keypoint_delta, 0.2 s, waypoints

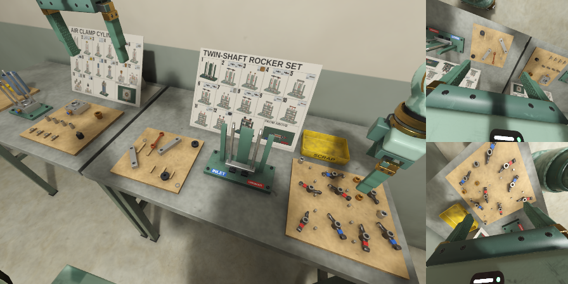R 344 335 240, 0 100 -1, -62 0 -78, 110. L -235 146 390, 0 100 0, -96 0 27, 110. Base. Camera 522, 0 72 69, 100 0 0

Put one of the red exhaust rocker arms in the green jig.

R497506501 L500500500
